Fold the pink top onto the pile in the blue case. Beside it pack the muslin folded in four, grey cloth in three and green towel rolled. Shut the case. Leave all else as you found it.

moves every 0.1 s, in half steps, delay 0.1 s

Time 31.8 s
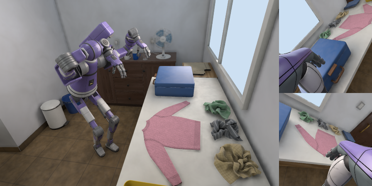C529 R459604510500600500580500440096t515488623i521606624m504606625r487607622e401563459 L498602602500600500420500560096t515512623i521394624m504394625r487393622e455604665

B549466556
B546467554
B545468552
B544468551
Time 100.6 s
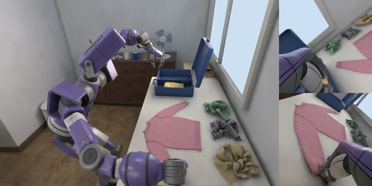C529 R526665354500600500542500591000t513547624i522546624m501550626r487546622e449622349 L523598522500600500404500529021t515472624i521436626m504435626r487435622e437555569

hold
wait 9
R507484511499498502500
R512460523499496504500
R515442532497496501500m504485492
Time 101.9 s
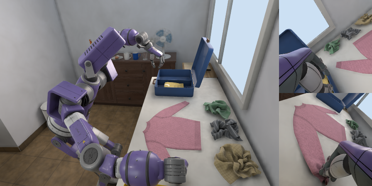C529 R527661356499600500541501591000t513548624i522546624m501551627r487546622e451620350 L523598522500600500404500529021t515472624i521436626m504435626r487435622e436555569

R515440534497498501500
R510462522
hold
R500500500
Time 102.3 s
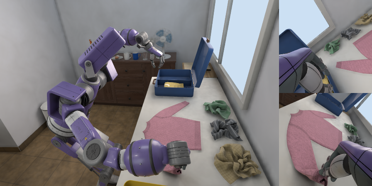C529 R529653361499600498540502592000t514549624i522546624m503552628r487546622e453617351 L523598522500600500404500529021t515472624i521436626m504435626r487435622e437555569

hold
hold
hold
hold
R505476516498498499500
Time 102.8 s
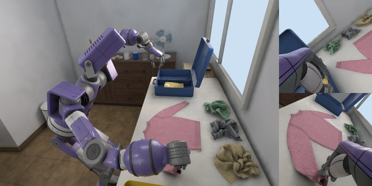C529 R529653361499600498540502592000t514549624i522546624m503553628r487546622e453617351 L523598522500600500404500529021t515472624i521436626m504435626r487435622e436555569

R512450535
R520440550497498501500
R522450551497498501500
R523456555497496501500
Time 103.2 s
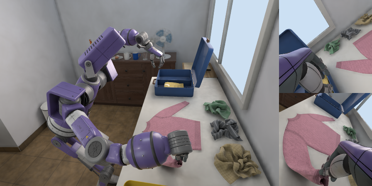C529 R532644368498600497539503592000t514549624i522546624m503553628r487546622e458613354 L523598522500600500404500529021t515472624i521436626m504435626r487435622e436555569

R524462558
R524470558497498501500
R525474560497498501500e529482528
R525480560497498501500e529480528
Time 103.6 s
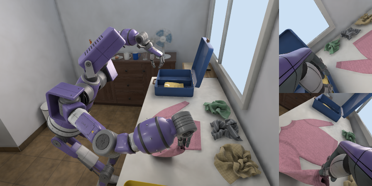C529 R537636380498600495537506593000t514549624i522546624m503553628r487546622e464610359 L523598522500600500404500529021t515472624i521436626m504435626r487435622e437555569

R527488563498498499500
R527496563498498499500
R526502565497498501500
R527508563497498501500
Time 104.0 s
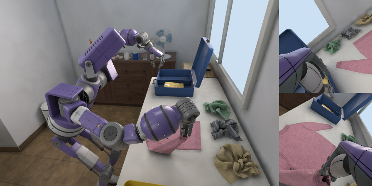C529 R541634391497600493536507593000t514549623i522546624m503553628r487546622e469608364 L523598522500600500404500529021t515472624i521436626m504435626r487435622e436555569

R527514563498496499500
R526522558498496499500
R524528558497498501500
R523534555496498501500
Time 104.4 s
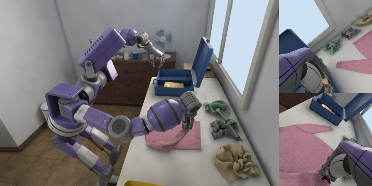C529 R548638406497600491533509594000t514549623i522546624m503553628r487546622e476608376 L523598522500600500404500529021t515472624i521436626m504435626r487435622e436555569

R520538550
R521544548498498499500
R519548546497498501500
R517552541
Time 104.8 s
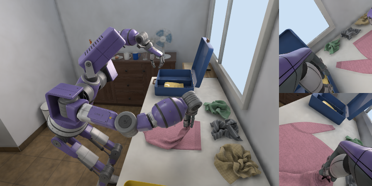C529 R552646416496599489532511594000t514549623i522546624m503553628r487546622e480610385 L523598522500600500404500529021t515472624i521436626m504435626r487435622e436555569

R514552536498498499500
R509532519498498499500
hold
hold
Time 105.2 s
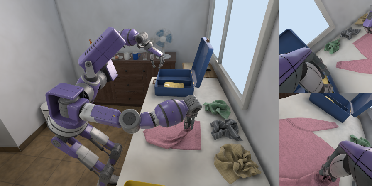C529 R554655422496599488530513594000t514549623i522546624m503553628r487546622e481612390 L523598522500600500404500529021t515472624i521436626m504435626r487435622e437555569

R500498500
R501502503
R503514505
R505526510
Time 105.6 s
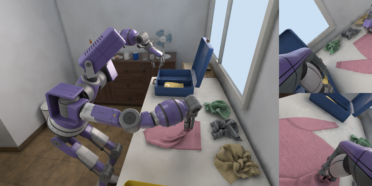C529 R554655422496599488531513594000t514549623i522546624m503553628r487546622e481612391 L523598522500600500404500529021t515472624i521436626m504435626r487435622e437555569

R507534513
R506532514498498499500
R504522508
hold
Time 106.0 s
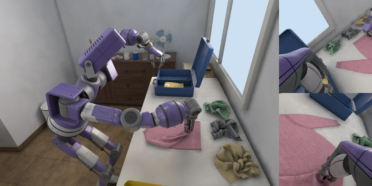C529 R555661425496599487530514594000t514549623i522546624m503553628r487546622e482614395 L523598522500600500404500529021t515472624i521436626m504435626r487435622e437555569

hold
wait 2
Rt505526486i497487493m502487492r500504500
Rt503503497i499501499m501500496r500510501
Rt501480501i500518501m501512497r499519500
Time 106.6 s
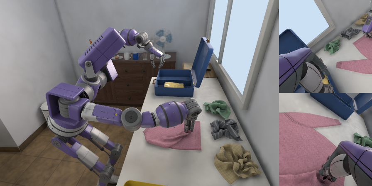C529 R556662425496599487530514594000t514550623i522547624m503554628r487549622e482614395 L523598522500600500404500529021t515472624i521436626m504435626r487435622e437555569

Rt502474502i499520501m501515499r500521501
Rt503470502i500517501m502513498r501512499
Rt501485500i499510500m501506499r501505499
Rt500496500m500501499
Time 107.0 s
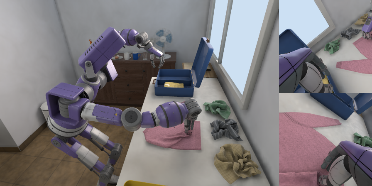C529 R556662425496599487530514594028t515525624i522566625m504570625r488569622e482614395 L523598522500600500404500529021t515472624i521436626m504435626r487435622e437555569

Rt500501501
hold
hold
hold
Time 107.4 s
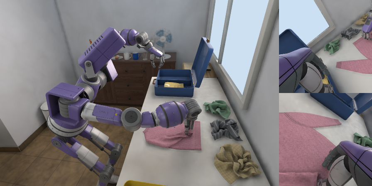C529 R556662425496599487530514594031t515524625i521570625m504570625r488570621e482614395 L523598522500600500404500529021t515472624i521436626m504435626r487435622e437555569

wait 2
R503478503
R506452506
R505428506502504501500
R498420499502510501500e503464484
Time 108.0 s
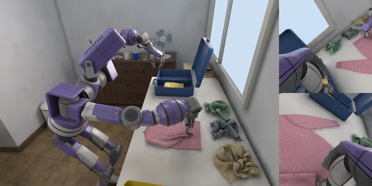C529 R556655425496599487530514594031t515524625i521570625m504570625r488570621e483609396 L523598522500600500404500529021t515472624i521436626m504435626r487435622e437555569

R483424482502516501500e489480446
R465432464502520501500e476496417
R452446452502520501500
R447454450502518501500
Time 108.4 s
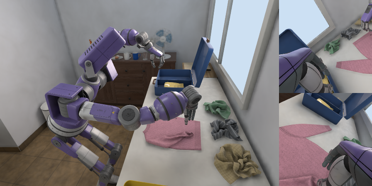C529 R552640421495599489541513590031t515524625i521570625m504570625r488570621e478607381 L523598522500600500404500529021t515472624i521436626m504435626r487435622e437555569

R445460447503516499500
R442462444503516499500
R440464444502516501500
R439466446502516501500
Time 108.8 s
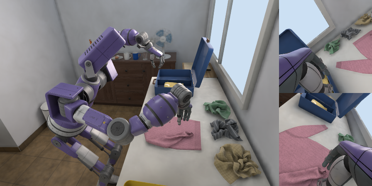C529 R542632411495599490551511585031t515524625i521570625m504570625r488570621e471609369 L523598522500600500404500529021t515472624i521436626m504435626r487435622e437555569

R439468446502518501500
R441468448502518501500e445490441
R439468447501522503500e444488445
R437468447499524502500
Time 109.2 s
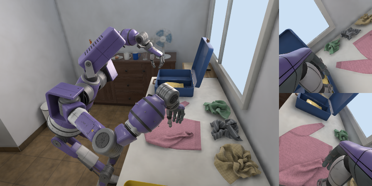C529 R529625400494600492562510578031t515524625i521570625m504570625r488570621e460609355 L523598522500600500404500529021t515472624i521436626m504435626r487435622e437555569

R437470447500524500500
R434472448502524501500
R434476450502524501500
R434476450500524500500
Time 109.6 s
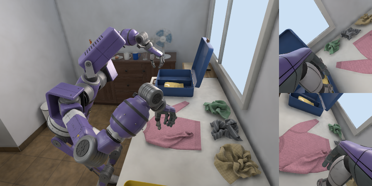C529 R513618387493600494576509564031t515524625i521570625m504570625r488570621e443607343 L523598522500600500404500529021t515472624i521436626m504435626r487435622e436555569

R432478449500524500500
R433480452502524501500
R442486459502520501500
R458490468499516502500
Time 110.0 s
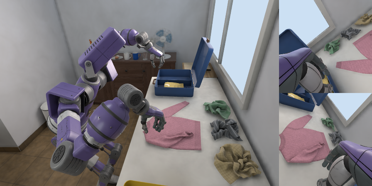C529 R500614377493600496586508550031t515524625i521570625m504570625r488570621e428605336 L523598522500600500404500529021t515472624i521436626m504435626r487435622e437555569

R478494483499508502500
R493498496
hold
hold
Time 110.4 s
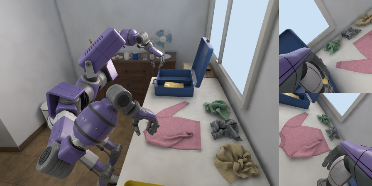C529 R495613374492600496588509546031t515524625i521570625m504570625r488570621e424604335 L523598522500600500404500529021t515472624i521436626m504435626r487435622e436555569

hold
L501500503
L503500511498500499500
L507502523497500497500e500528519
R500500500 L513506533495502496500e504544528
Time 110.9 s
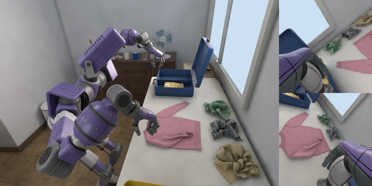C529 R495613374492600496588509546031t515524625i521570625m504570625r488570621e425604335 L523598524501600499404501529021t515472624i521436626m504435626r487435622e436558571

L516510543495502496500e507556531
L519518548493504496500e510572535
L521526546492506498500e517582533
L527536542492508498500e526592529
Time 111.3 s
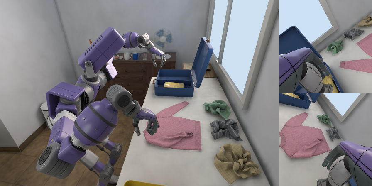C529 R495613374492600496588509546031t515524625i521570625m504570625r488570621e424604335 L527601532504600495405505531021t515472624i521436626m504435626r487435622e438567576

L532546533494512500500e537598522
L538556520494516500500e551602512
L543564503496520501500e563604501
L546566481497524501500e573600489
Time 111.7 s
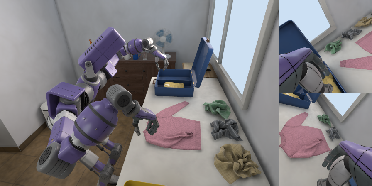C529 R495613374492600496588509546031t515524625i521570625m504570625r488570621e424604335 L535613537503599488409507542021t515472624i521436626m504435626r487435622e449593581

L547564462499526502500e577592474
L549558442502530501500e583580461
L545550428504534501500e584566451
L542540419506534500500
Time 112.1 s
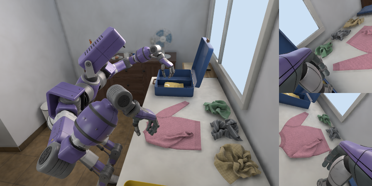C529 R495613374492600496588509546031t515524625i521570625m504570625r488570621e424604335 L545625526499599489420506560021t515472624i521436626m504435626r487435622e466610573

L538532411507534498500
L531522413509532497500
L525514420509528497500
L518506430509526497500
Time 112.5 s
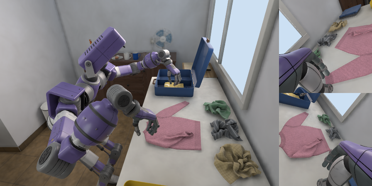C529 R495613374492600496588509546031t515524625i521570625m504570625r488570621e424604335 L552630509498600495436503577021t515472624i521436626m504435626r487435622e481617560

L512502441508522496500
L509500457506514495500
L504502474503508499500
L501500490
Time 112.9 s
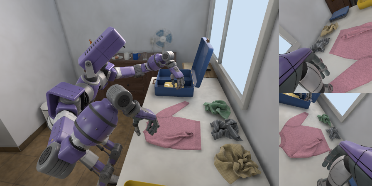C529 R495613374492600496588509546031t515524625i521570625m504570625r488570621e424604335 L554631500500600500446500584021t515472624i521436626m504435626r487435622e487618553

hold
hold
L518514503500504500500t500504500i500495500m500495500r500495500
L538532506501508498500
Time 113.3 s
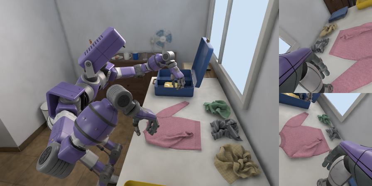C529 R495613374492600496588509546031t515524625i521570625m504570625r488570621e424604335 L555631500500600500447500585023t515472624i521434626m504434626r487434622e488618552

L553548504501512498500
L559560506500514500500
L556568507500516500500
L548574507501516498500
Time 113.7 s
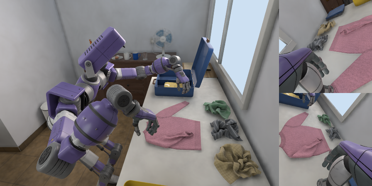C529 R495613374492600496588509546031t515524625i521570625m504570625r488570621e424604335 L565642501500600500454500589030t515475624i521431626m504430626r487430622e491619547

L538578506501514498500
L530580503503512499500
L520568502503508499500
L512554502501504498500
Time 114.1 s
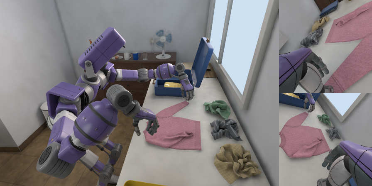C529 R495613374492600496588509546031t515524625i521570625m504570625r488570621e424604335 L573659501500600500464500593030t515475624i521431626m504430626r487430622e496622536

L505532504500502500500
hold
hold
hold
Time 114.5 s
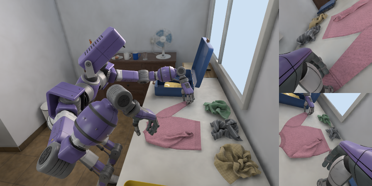C529 R495613374492600496588509546031t515524625i521570625m504570625r488570621e424604335 L574663502500600500465500594030t515475624i521431626m504430626r487430622e496623535

hold
L500506500
L501512498
L501510498
hold
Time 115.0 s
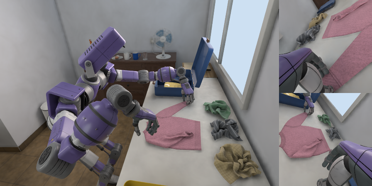C529 R495613374492600496588509546031t515524625i521570625m504570625r488570621e424604335 L574665502500600500465500594030t515475624i521431626m504430626r487430622e496623535

hold
hold
L500502500
L500506500
hold
L500508500500500500500
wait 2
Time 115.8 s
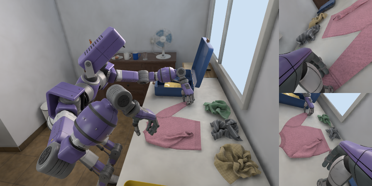C529 R495613374492600496588509546031t515524625i521570625m504570625r488570621e424604335 L574665502500600500465501594029t515476624i521432625m504431626r487430622e496624534

Lt500497500i500502500m500503500r500503500
Lt500495500i500505500m500506500r500506500
Lt500495500
Lt500495500i500505500m500506500r500506500
Lt500496500i500505500m500506500r500506500
Lt500496500i500505500m500506500r500506500
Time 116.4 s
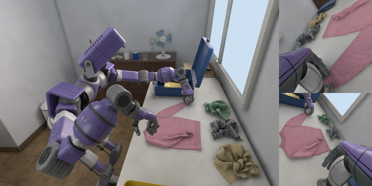C529 R495613374492600496588509546031t515524625i521570625m504570625r488570621e424604335 L574665501500600500465501594017t515470624i521437625m504438626r487437622e496624534

L499506502t500496500i500505500m500506500r500506500
Lt500496500i500505500m500506500r500506500
Lt500496500i500505500m500506500r500506500
L499508502t500495500i500505500m500506500r500506500
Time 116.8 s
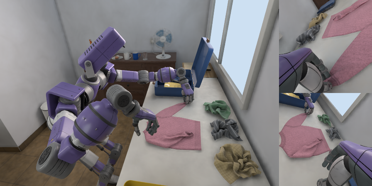C529 R495613374492600496588509546031t515524625i521570625m504570625r488570621e424604335 L574665501500600500465500594006t515465624i521444625m504446626r487445622e496624534

Lt500495500i500505500m500506500r500506500
Lt500495500i500505500m500505500r500505499
L499508502i500506499m500504499
L499508502t501490497m500504498
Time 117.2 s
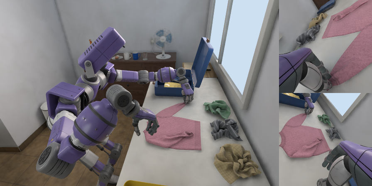C529 R495613374492600496588509546031t515524625i521570625m504570625r488570621e424604335 L574665501501600500465501594000t515464626i521448626m504450627r487452622e496624534

Lt502475491i499513495m501509496
Lt504463482i498520490m502512493
L499506502t505459479i497523488m502514492
hold
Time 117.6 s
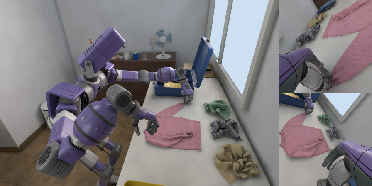C529 R495613374492600496588509546031t515524625i521570625m504570625r488570621e424604335 L574665502500600500465500594000t515462625i521448626m502452626r487453621e496624535

hold
hold
L500508500
hold
L500506500
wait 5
L495484488502504501500
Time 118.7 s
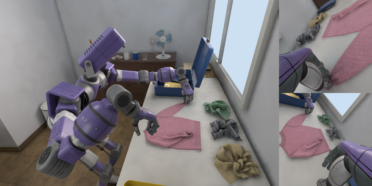C529 R495613374492600496588509546031t515524625i521570625m504570625r488570621e424604335 L574665502500600500465500594000t516462625i522448626m503452626r487453621e496624534

L493458477502508501500
L492440466502510501500
L490438463503508503500
L490442459504508501500
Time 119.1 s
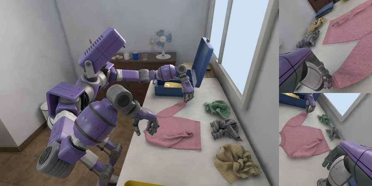C529 R495613374492600496588509546031t515524625i521570625m504570625r488570621e424604335 L572655496499600502470498595000t516462625i522448626m503452626r487453621e498620533

L491444455502508501500
L490450451502508501500
L489452446502510501500
L486458443504510501500
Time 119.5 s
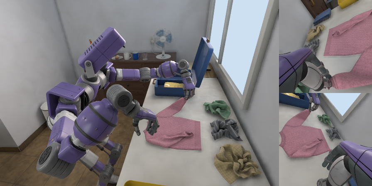C529 R495613374492600496588509546031t515524625i521570625m504570625r488570621e424604335 L570645487499600503475497597000t516462625i522448626m503452626r487453621e500617530

L487462441502508501500
L486468437502508501500
L487474435502510501500
L487482435504508501500
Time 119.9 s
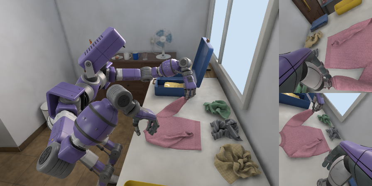C529 R495613374492600496588509546031t515524625i521570625m504570625r488570621e424604335 L567637475499600505482495598000t516462625i522448626m503452626r487453621e503613523

L486488437504508501500
L485496435502508501500
L485502435502508501500
L487510435502508501500
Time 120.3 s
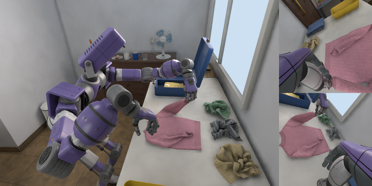C529 R495613374492600496588509546031t515524625i521570625m504570625r488570621e424604335 L564636460499600508488492599000t516462625i522448626m503452626r487453621e505611512

L487514435502510501500
L486522437502510501500e501498463
L485528441503508499500
L486534443503508499500
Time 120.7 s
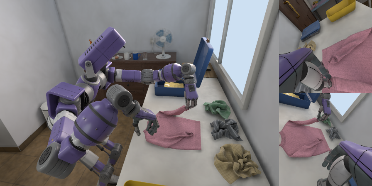C529 R495613374492600496588509546031t515524625i521570625m504570625r488570621e425604335 L561640447499600510495490599000t516462625i522448626m503452626r487453621e505611504

L488538444502508501500
L490544451502508501500
L490550453502508501500
L490554457503510499500
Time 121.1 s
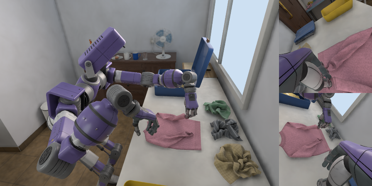C529 R495613374492600496588509546031t515524625i521570625m504570625r488570621e425604335 L559649436500599512501488599000t516462625i522448626m503452626r487453621e504613495

L491550462503508499500
L495532477503506499500
hold
L500502500500500500500
